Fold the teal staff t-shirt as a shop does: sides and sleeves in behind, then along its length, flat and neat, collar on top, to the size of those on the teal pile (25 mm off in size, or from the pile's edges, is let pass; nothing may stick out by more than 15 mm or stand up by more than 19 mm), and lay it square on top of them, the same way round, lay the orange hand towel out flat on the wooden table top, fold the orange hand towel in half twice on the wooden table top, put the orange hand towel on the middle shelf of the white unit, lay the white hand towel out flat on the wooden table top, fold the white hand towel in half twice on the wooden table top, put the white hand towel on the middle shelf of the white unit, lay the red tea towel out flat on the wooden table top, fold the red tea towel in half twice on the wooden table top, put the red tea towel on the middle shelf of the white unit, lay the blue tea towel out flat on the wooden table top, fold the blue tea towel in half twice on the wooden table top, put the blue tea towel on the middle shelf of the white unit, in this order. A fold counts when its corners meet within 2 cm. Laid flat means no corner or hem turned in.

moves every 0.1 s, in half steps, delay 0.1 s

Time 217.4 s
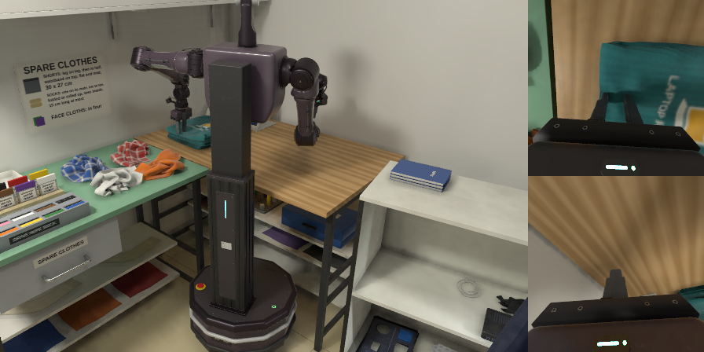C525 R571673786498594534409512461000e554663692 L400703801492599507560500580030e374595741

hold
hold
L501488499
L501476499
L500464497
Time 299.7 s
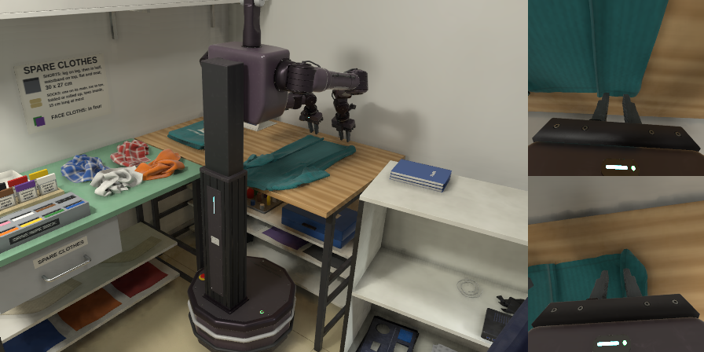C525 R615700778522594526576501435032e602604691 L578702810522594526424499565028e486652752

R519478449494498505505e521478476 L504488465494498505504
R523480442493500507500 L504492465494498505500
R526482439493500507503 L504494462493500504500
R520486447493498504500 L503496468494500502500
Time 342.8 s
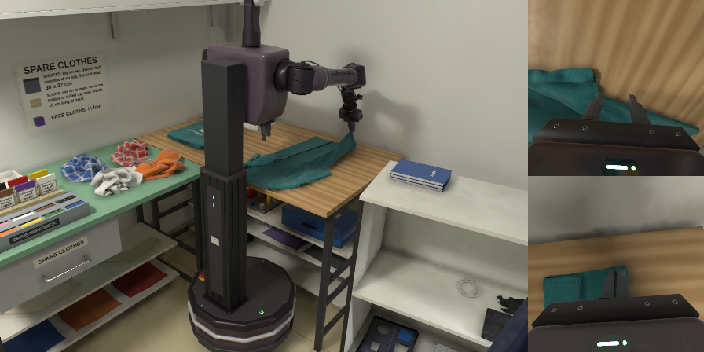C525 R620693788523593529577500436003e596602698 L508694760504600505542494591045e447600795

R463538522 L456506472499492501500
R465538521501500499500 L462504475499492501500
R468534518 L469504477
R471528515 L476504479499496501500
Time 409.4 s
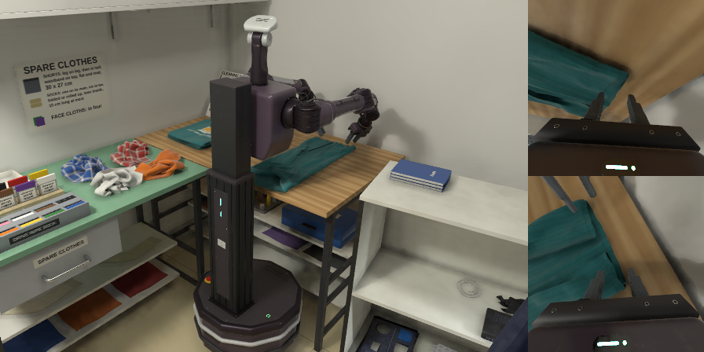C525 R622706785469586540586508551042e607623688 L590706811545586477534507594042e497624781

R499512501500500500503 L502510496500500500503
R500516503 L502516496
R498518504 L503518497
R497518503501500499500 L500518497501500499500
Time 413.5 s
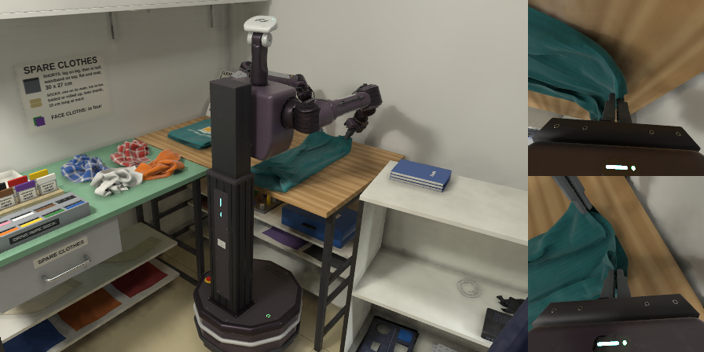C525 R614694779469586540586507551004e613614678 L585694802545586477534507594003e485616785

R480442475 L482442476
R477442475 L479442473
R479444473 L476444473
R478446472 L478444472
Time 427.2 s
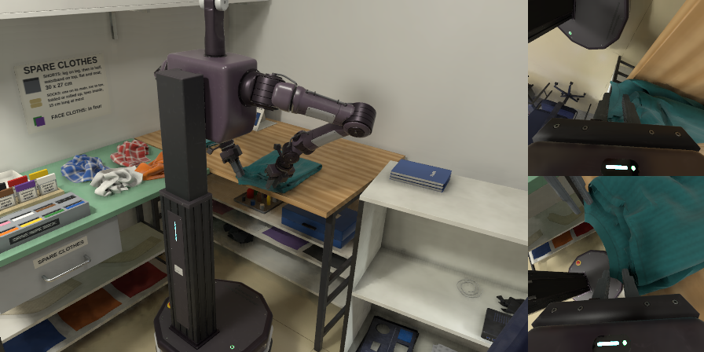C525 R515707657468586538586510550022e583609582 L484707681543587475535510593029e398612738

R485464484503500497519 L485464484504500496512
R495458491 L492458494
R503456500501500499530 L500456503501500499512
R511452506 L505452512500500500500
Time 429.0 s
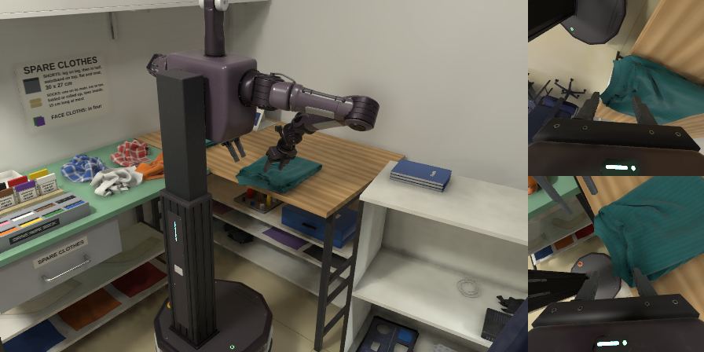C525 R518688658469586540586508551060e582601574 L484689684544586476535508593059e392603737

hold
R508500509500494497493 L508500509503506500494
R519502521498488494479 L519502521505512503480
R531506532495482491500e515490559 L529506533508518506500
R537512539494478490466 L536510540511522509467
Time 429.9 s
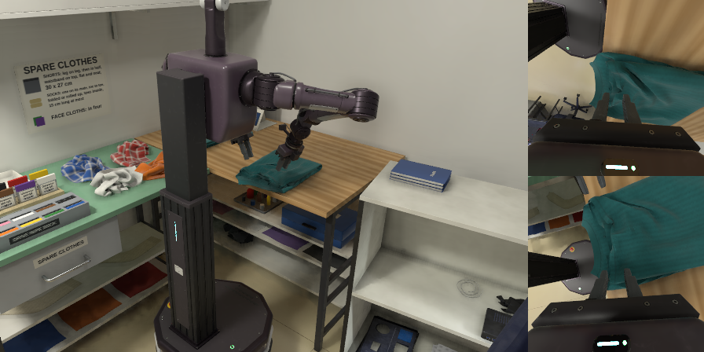C525 R529693669471592527571502570015e586599595 L495693696531592477557502582012e412602744

R528524529498486491500 L524524527507514505500e551498506
R527528527 L525530526
R520532520499498499500 L520532520
R515534514 L512532513
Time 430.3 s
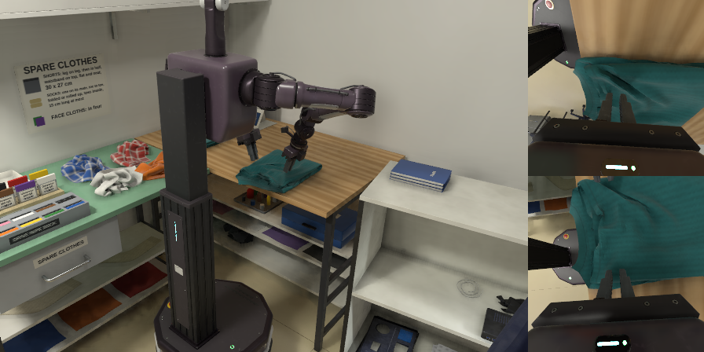C525 R535698676474594522564500576013e586600602 L501699702526594478564500577012e420603745

R507532507 L507530507
R503528503 L500528503
R499524499 L499526499
R500524497501502499497e498510507 L497526497
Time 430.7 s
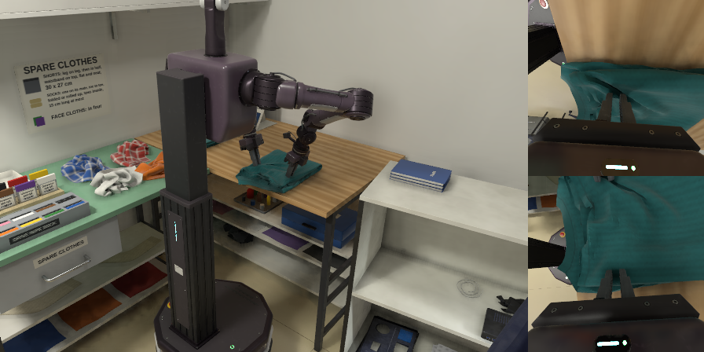C525 R537706677474594521564501577013e585604605 L502706704526594478564500577012e422606744

R499524499e498508510 L499524499501502501497
R499522499500500500500 L500520500
R499516499 L499514499
R499510499500500500503 L499510499
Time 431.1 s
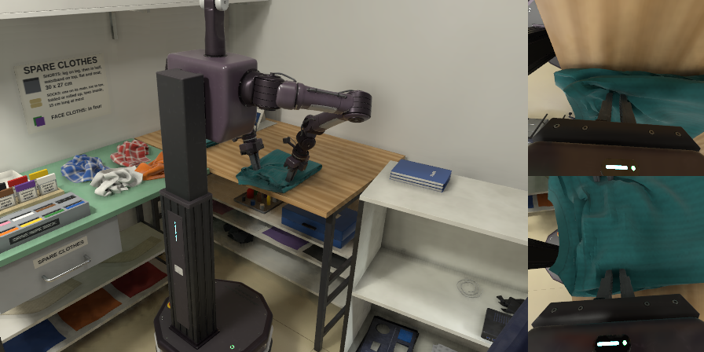C525 R537711677474594522564500577009e585605606 L502711704526594478565500576009e424609744

L499506499500500500503
hold
hold
hold
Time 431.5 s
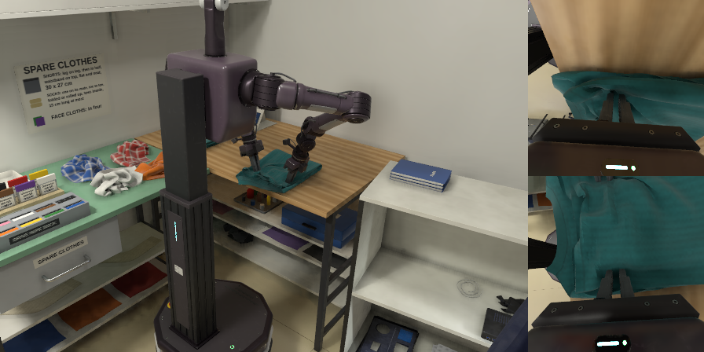C525 R537711677474594522564500577012e585606606 L502712704526594478565500576012e424609744

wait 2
R499504499
hold
R499504499 L497502497
L496502496
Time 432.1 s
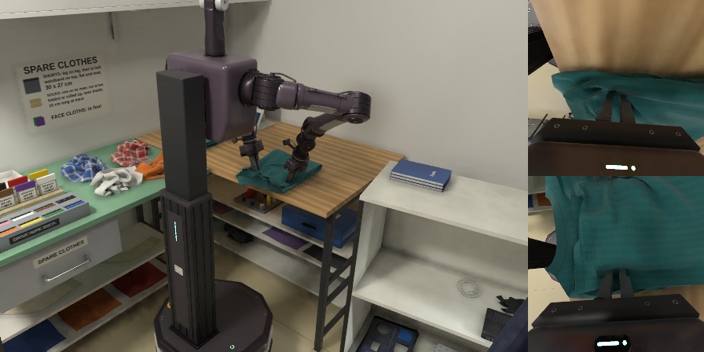C525 R537712677474594522564500577012e585606606 L502711704526594478565500576012e424609744

L493502493
L489502488
L483504483
L480504480
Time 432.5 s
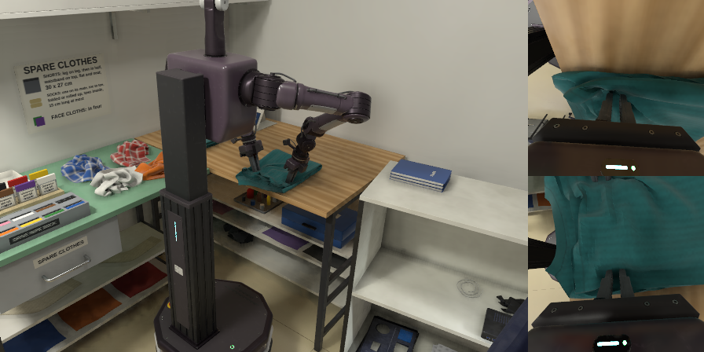C525 R537712677474594522564500577012e585606606 L501712702526594478565500576012e423609744

L481502482500500500500
L484502485
hold
hold
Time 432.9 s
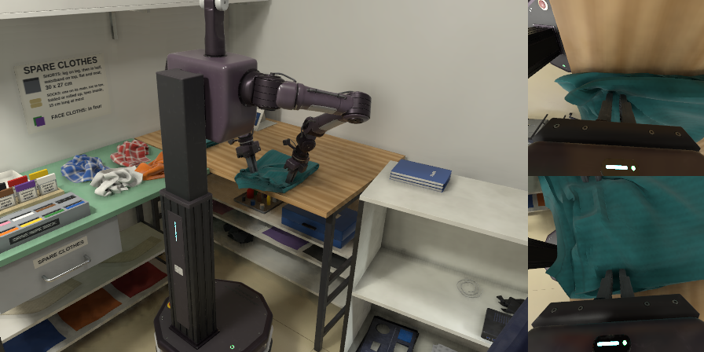C525 R537712677474594522564500577012e585606606 L498711700526594478564499576012e421610743

hold
L495504497
Le507496502
hold
hold
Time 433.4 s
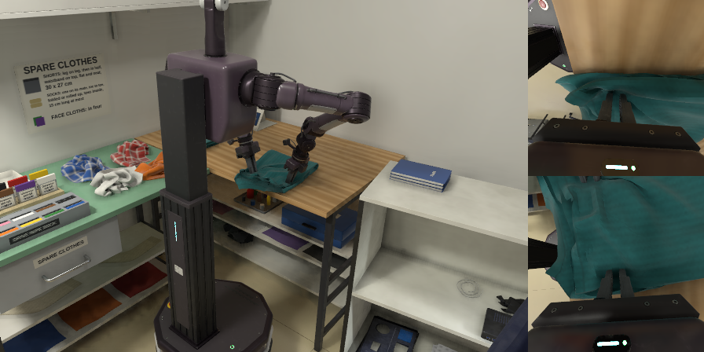C525 R537712677474594522564500577012e585606606 L498712700527594478564499577012e421609744

R495504494 L495502494
R491504490 L492502491
R487504482 L488504489
R483504478500500500500 L485504486
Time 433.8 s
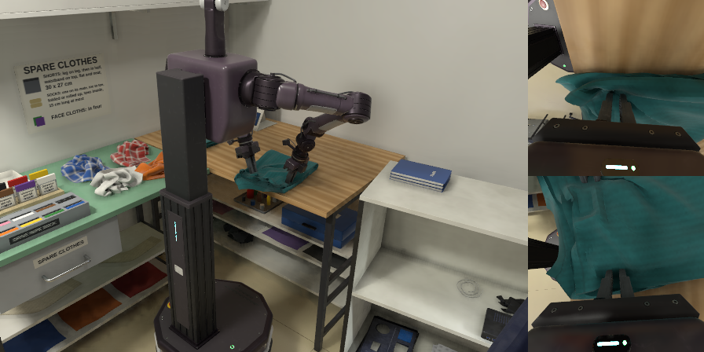C525 R536712677474594522564500577012e585606605 L498711699526594478564499577012e421609744

R480504475 L487502485
R480504475 L487504485
R480504475 L487504485
R482504476 L485504486
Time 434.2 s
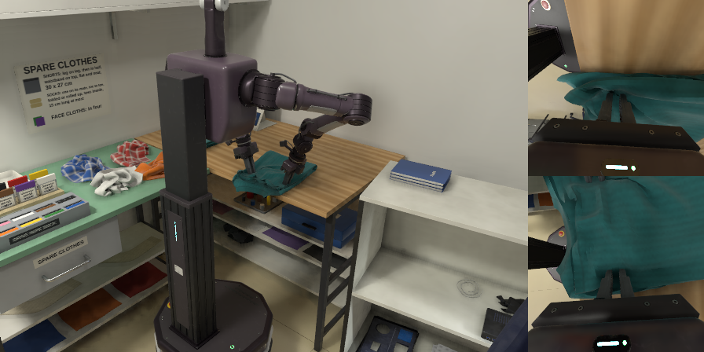C525 R532711672474594522564499577012e585607603 L496712697526594478564499576012e420610743

R482504476 L485504486
R480504475e500500497 L488504487
R480504475 L488504487
R482504476 L487504485
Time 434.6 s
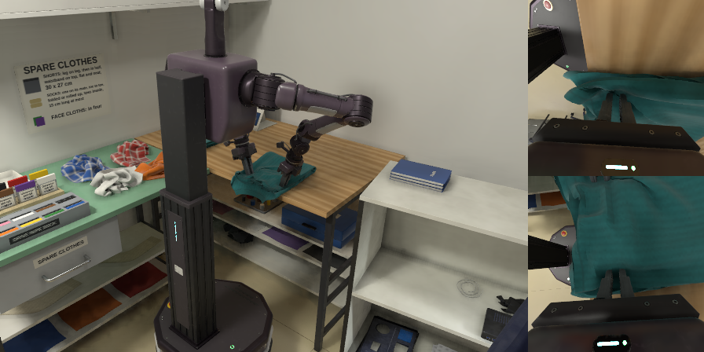C525 R528711668474594523564499576012e585607601 L494712694526594478564499576012e419610743

R484504479 L488504487
R488504484 L489504491
R492504488
R495504491
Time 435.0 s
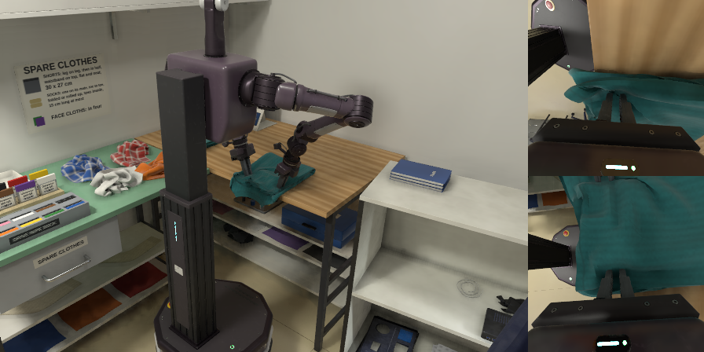C525 R527711665474594523564499576012e585607600 L493712693526594478565500576012e418610743

hold
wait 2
R498500494 L495498497
R498494494 L495492497
R496482496 L497484497
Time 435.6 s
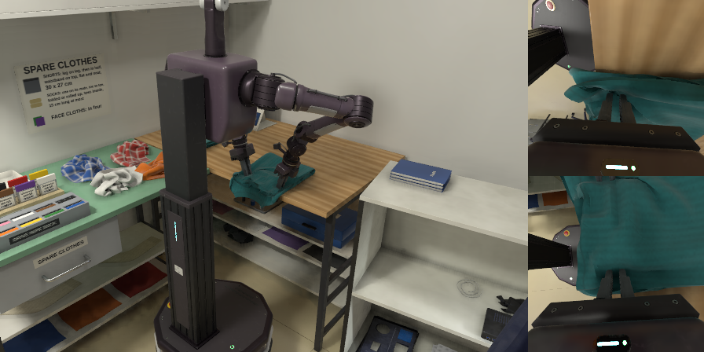C525 R526711665474594522564500577012e585607599 L492711692526594478565500576012e418610743

R497472497500500500508 L499474499500500500508
R497466497504500496500 L497466500506500498500
R498462494509500492521 L496460498513498497521
R498456489512500489500 L492456497517498495500e503478503
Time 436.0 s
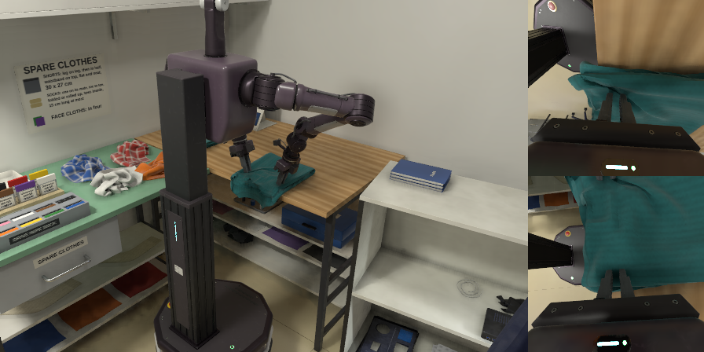C525 R526705664476594524564497577012e585604595 L492705692527594481564497577012e416607744

R498452486515500487528 L489454497520500496522
R498460486515500490500 L489460497519500497500
R498472489510500494500 L490470495513500497500
R499484493 L495484497509500498500
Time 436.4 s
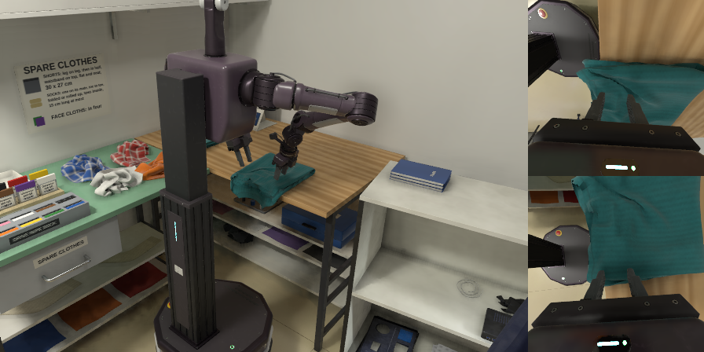C525 R526696662483593534564484576040e585601587 L490696692530595494564485576039e417603744

hold
hold
hold
B499500500
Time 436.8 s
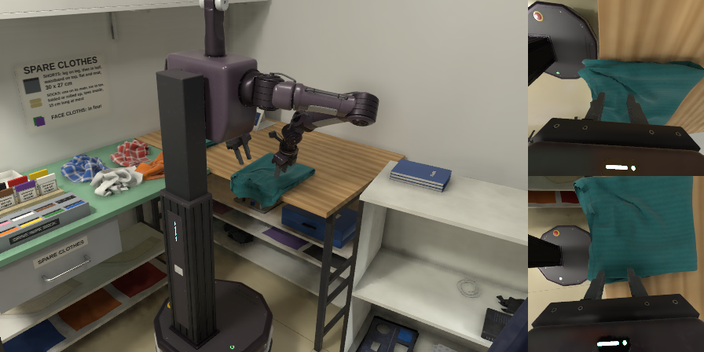C525 R526695661484592534563483575040e585601586 L490695692531595496564482575039e418603744

B493498503
B483494507
L496498496 B470490512
R498498491501500499500 B459487516
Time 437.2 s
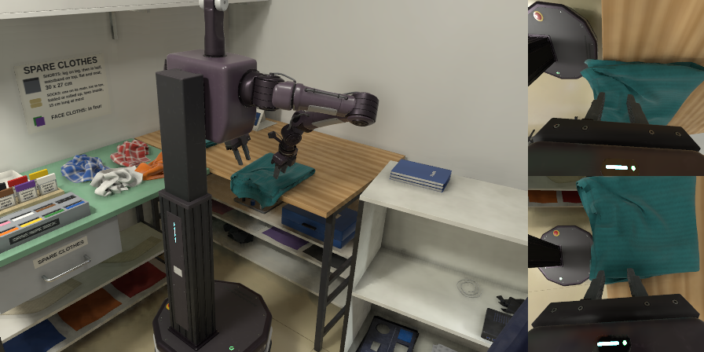C525 R524695658483593534562483576040e583601582 L487695688531595496563483576039e412603737

B450484519
R498498494 B445482522
B442481523
B442481523
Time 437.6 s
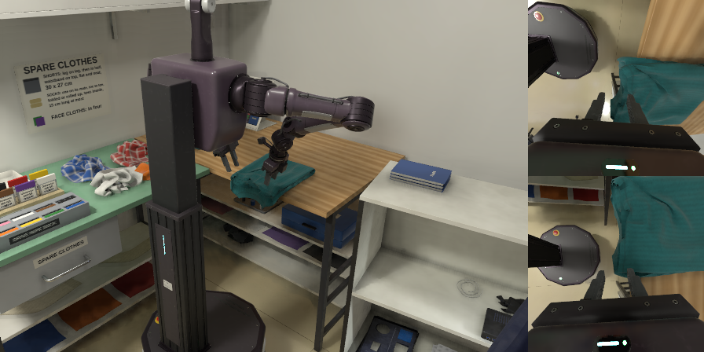C525 R511695636481592533557483581040e576601567 L472695664531595499557482580039e396603710

B444481522
B449483521
B457486517
B468490513
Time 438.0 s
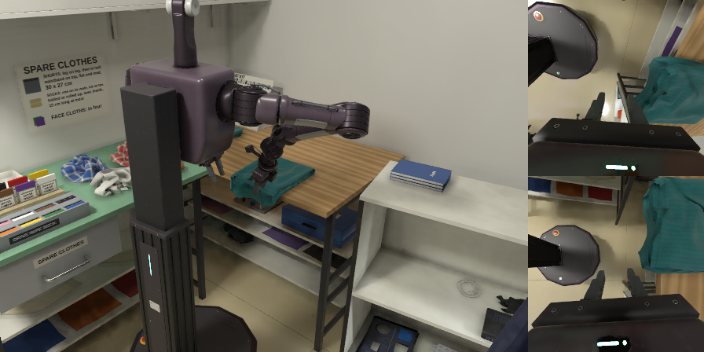C525 R502695619479592532552482584040e571601552 L462695644531595501552482583039e382603684

B479493509
B491497504
hold
hold
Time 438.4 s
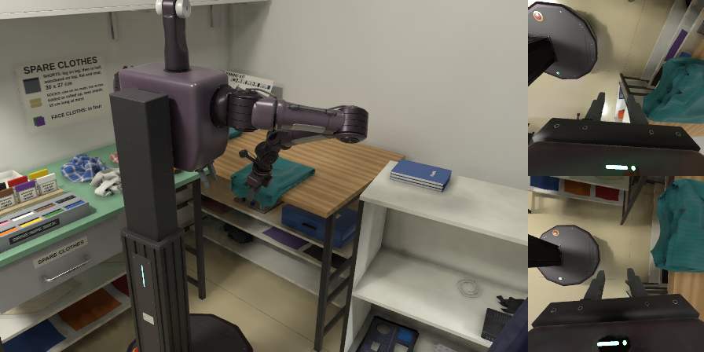C525 R499695613479592532550482585040e570601549 L458695637531595502550482585039e379603677

hold
hold
hold
hold
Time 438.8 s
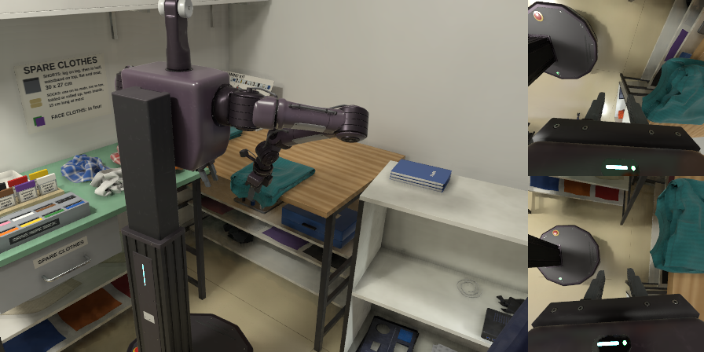C525 R499695613479592532550483585040e570601549 L458695638531595501551482584039e379603678

hold
hold
hold
R498502504504502496504 L501502507506500498504
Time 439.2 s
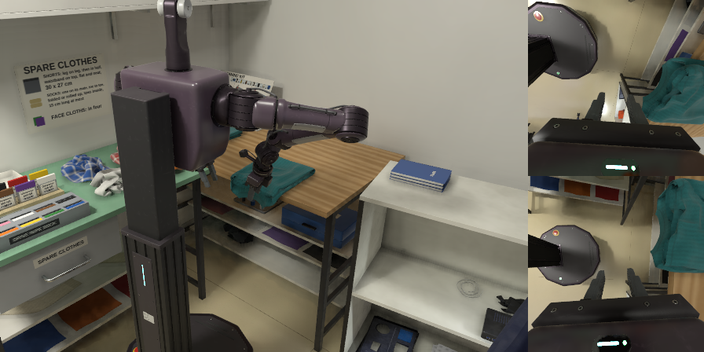C525 R499695613479592531550483585040e570601549 L458695638531595501550482585039e379603678

R498506510512502492511 L503504516513500497512
R499508517516504488500 L504508526520500496500
R502512520519506486519 L509512532526500493519
R501514523522506486500 L511516536529500493500
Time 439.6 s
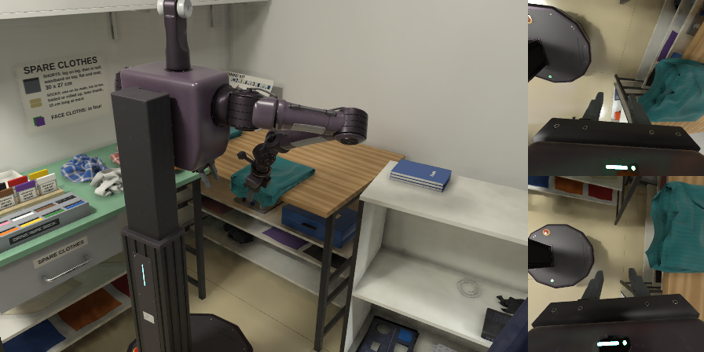C525 R499696617486590540551472581058e569604550 L459696642534593512550471582058e379605677

R501514523524506484507 L511514536529500493508
R500514521524506484500 L508514533529500493500e508508501
R500516521524506484508e490544504 L508514530529500493507e517500504
R503516521525506483500e485554510 L510516529527500492500
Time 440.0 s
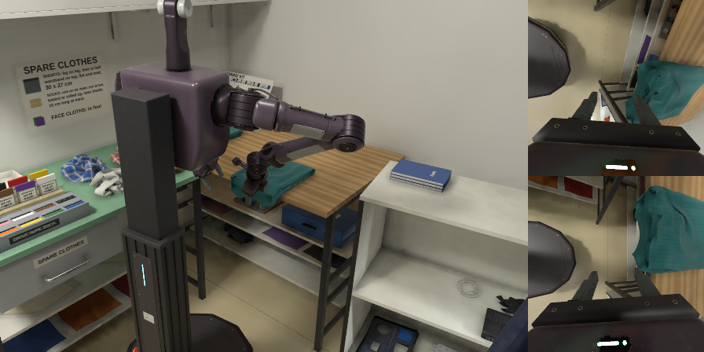C525 R500700622499582557550451571074e567612550 L462701651539586534548450572073e382607678

R506516519524508484507e479558524 L508516527527500492508
R506514516519506486500e477554531 L506514522526500493500
R503512513518504487500e477552528 L507510517522500494500e559496506
R504510510516504488508e473550524 L508510515519500494507e521530497
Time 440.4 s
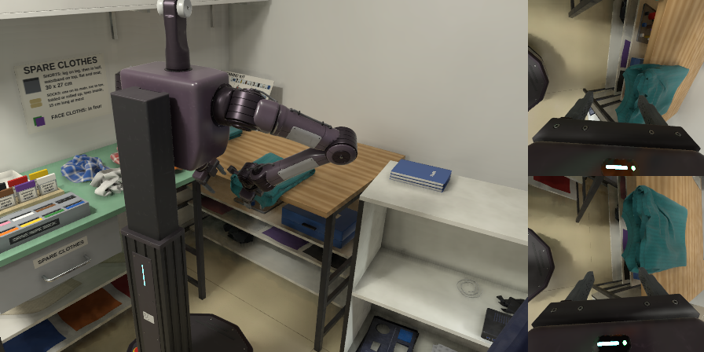C525 R501704626510572568546436561081e563624555 L464704656543576549545435561081e395604680

R501508510515504490500e475544517 L508510506513500494500e497558487
R499508508512504492500e477536513 L504508507513500494500e486574481
R500508506512504492500e480532507 L498506513514498495500e491570481
R501506507512502492500e480532504 L499506514514498495500e507556481
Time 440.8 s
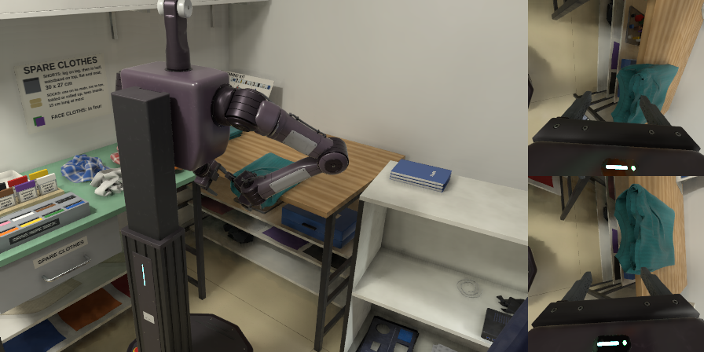C525 R502706628517565574543428554089e558632558 L465706659544569557543428554088e393618676

R502508509513502491504 L505508512516500494504e521554479
R505514512518502487500e468544497 L506514513519500488500e527564470
R505518514519502483503e460552488 L509518513522500483503e508578458
R503520513521502481500e458550486 L509518513522500480500e454590439
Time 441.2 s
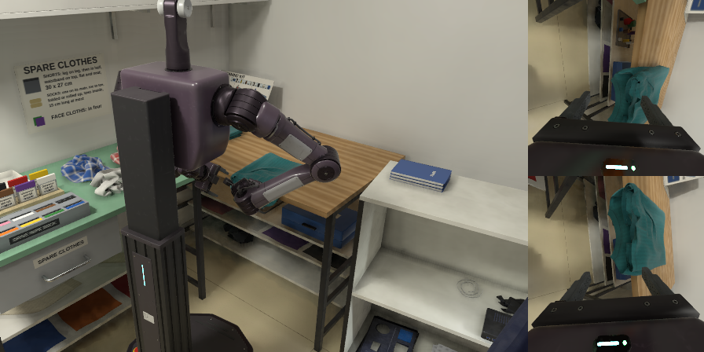C525 R503709631523556580538419545096e551641557 L466709662548560564539420546096e397631670

R503518513522500483503e458546486 L505518514522498480504e429584429
R503520513522500480500e457542485 L499520517524498482500e445570432
R505522512522500480503e454540485 L503522516525500480503e466556437
R508524512522500483500e451538484 L506524513524500479500e478550436
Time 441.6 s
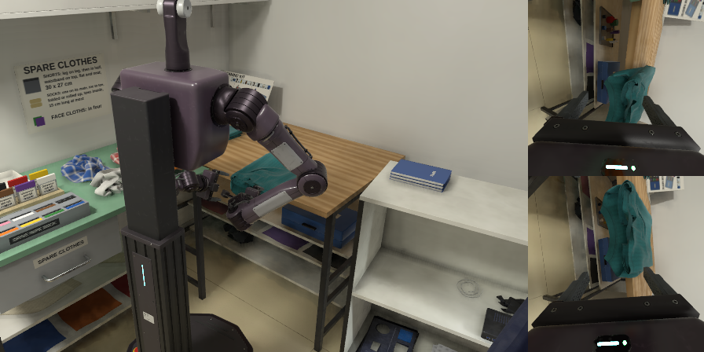C525 R504713634530538588526408531102e541651554 L467713665555541573526409531103e385647655

R506522510521500484500e453534486 L506522510521500481500e488544441
R504518507516500485500e460528488 L504516507516500485500e494534451
R503512503512500489500e469520490 L503512503512500489500e498522467
Re486508494 L500506500e500510484
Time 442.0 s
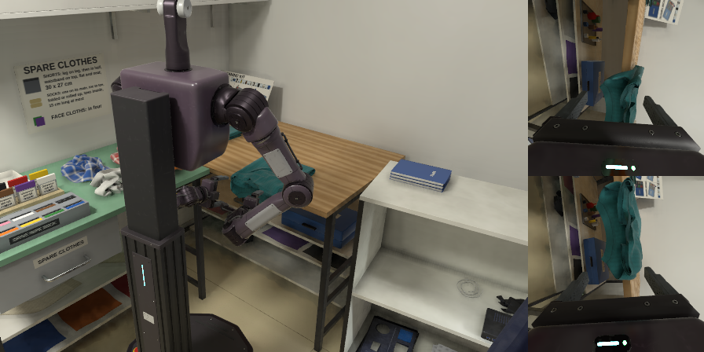C525 R505718636533521592514403517102e532657551 L469718667558523578515403517102e384655644

hold
R500500500
hold
hold
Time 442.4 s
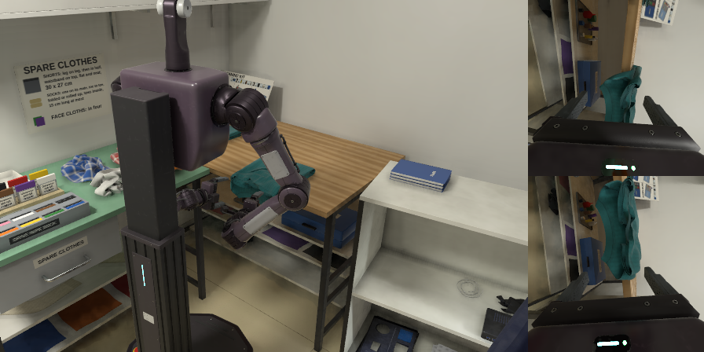C525 R505719636533519592513402516102e532658551 L469718667559521578513402516102e384656644

R507496502501500499503 L502500506501500499503
R518494505503500497505e505498490 L508502515503502497504e499504493
R529494512504500496500e505498485 L513504523504502496500e499506487
R533494513506500495507e502498485 L514504528506500495506e504510483
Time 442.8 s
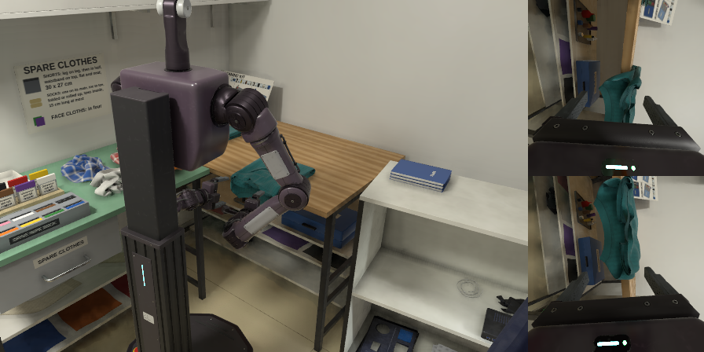C525 R508718637534518592512402514104e533657549 L470719670560519578512402514102e384656642

R532494517507500493500e501500486 L518502529507500493500e507512481
R530494519507500493500e498502489 L520502528506500495500e510512481
R526494520506500495500e496502490 L518502527506500495500e509510484
R523496523504500496500e493502493 L520500528506500495500e509510484
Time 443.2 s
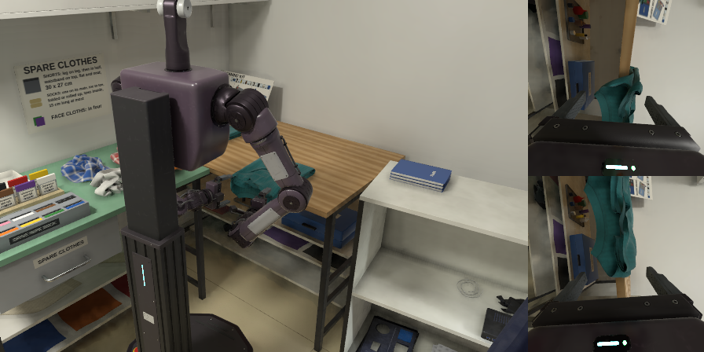C525 R516717642534511593507401509109e532657546 L475720677560511579507401509108e386659638

R521496524504500496500e493504495 L520500528e511508485
R518496527e492504497 L518498527503500497500e509506489
R515496526503500497500 L520498525503500497500e516504494
R514496528503500497500 L518498527503500497500
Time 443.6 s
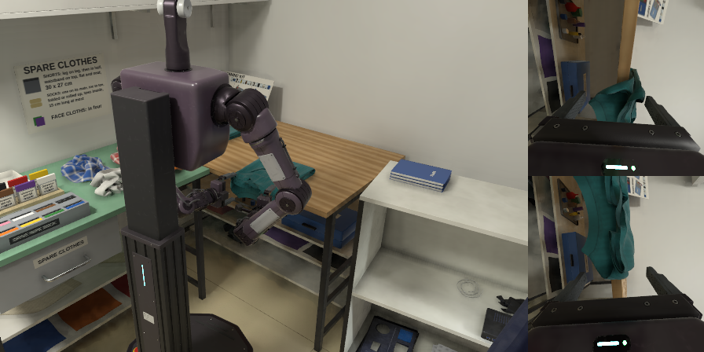C525 R520716648535508594505400506109e530658546 L479720683560508579505400506108e389661636

R511496530503500497500 L520498528
R509498532503500497500 L521498527503500497500
R507498532 L520498525
R504496531501500499500 L520498522501500499500
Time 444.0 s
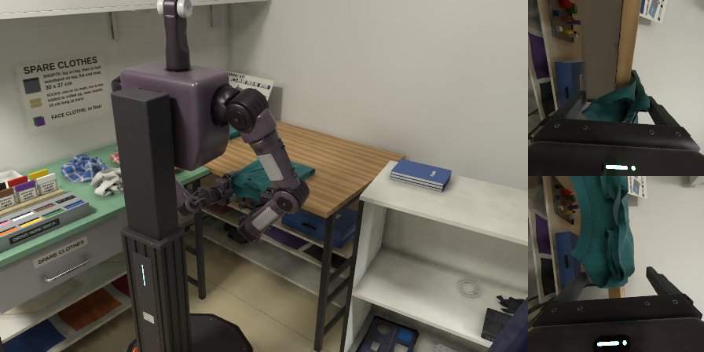C525 R522716655534505594503400504109e529659550 L483720689560505580503400504108e394661636

R503498527503500497500 L516498518501500499500
R499500520 L511498512501500499500
R499498508 L504498507
R499496501
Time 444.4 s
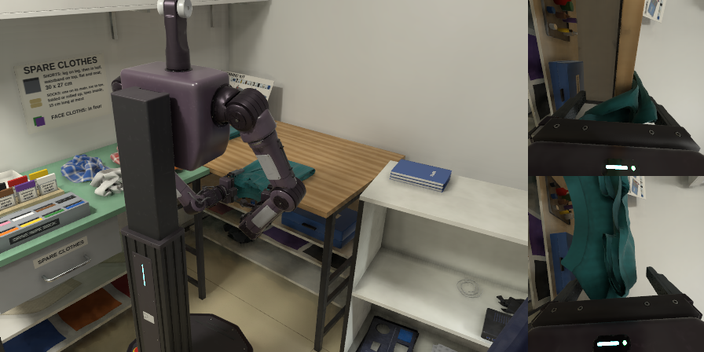C525 R523716660535503594502400503109e527660553 L487720693560504580502400503108e397661636

hold
hold
R497498497500500500495 L501496501
R498498494500500500486 L504492504501500499492
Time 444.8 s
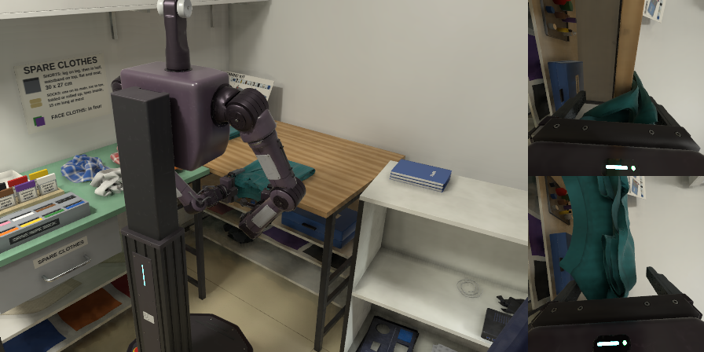C525 R523716660535503594502400503109e527660553 L487720694560504580502400503108e397661636

R496496493 L504488504
R495494491500500500481 L501488499500500500486
R495494491 L493488493
R496496493500500500494 L488488484500500500479
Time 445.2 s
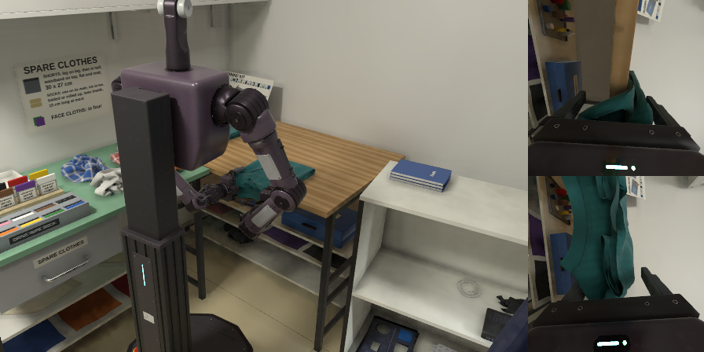C525 R522715659535504594502400503085e528660552 L487717693560504580502400503089e396660637

R496496493 L485488484
R496496493501500499494 L488488484500500500493
R495496491 L488488487
R493494493500500500489 L488486487500500500487
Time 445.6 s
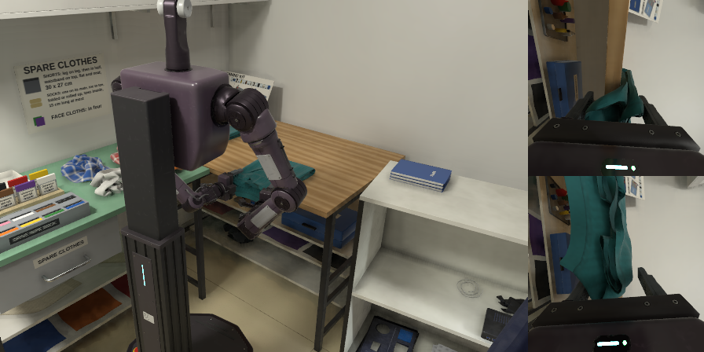C525 R521714657535503594502400502078e528660551 L484715690560504580502400503080e391660638

R494490490 L489484488
R492486488500500500487 L492484488501500499490
R494486490 L494482490501500499486
R496484493500500500492 L493480493500500500490
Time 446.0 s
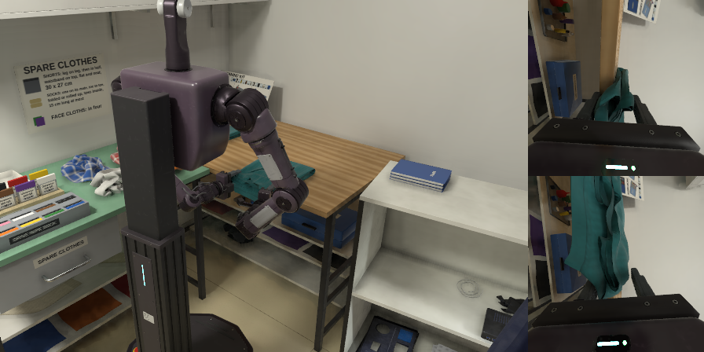C525 R520712655535504594502400503048e529659549 L482711688560504580502400503048e388659639

R497484497 L496484496500500500492
R499488499500500500490 L497488497500500500490
R499496499 L499496499501500499490
R499504499501500499490 L499504499501500499490
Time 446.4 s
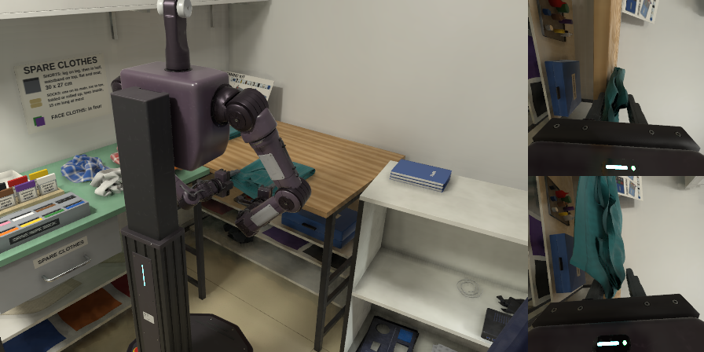C525 R520710655535504594502400503036e531658549 L482710687560504580502400503036e386658640

R499508499 L500508497500500500490
R499510499500500500490 L499510499500500500490
R499508499500500500490 L499510499
R499508499500500500492 L499508499500500500491
